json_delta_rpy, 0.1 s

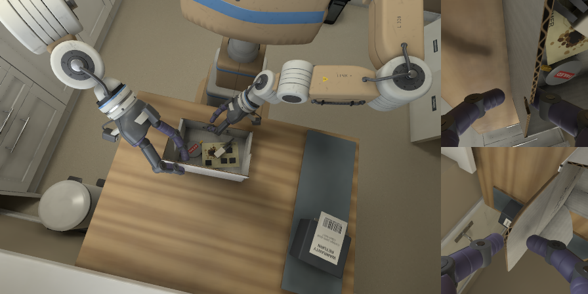R 557 -74 1097, 36 68 -64, -87 -2 -50, 21, tips 0 -18 146, 0 19 146. L 374 -47 881, 22 -57 -79, 97 2 26, 19, tips 0 19 144, 0 -17 145. Base. Camera 641 5 1547, -28 -1 -96, -20 98 5

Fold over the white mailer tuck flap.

{"right": {"position": {"x": -0.3, "y": 0.2, "z": -0.3}, "grip": 0.11, "thumb": {"thumb_x": 0.0, "thumb_y": 2.1, "thumb_z": 0.0}, "index": {"index_x": 0.0, "index_y": -1.1, "index_z": 0.0}}, "left": {"grip": 0.21}}
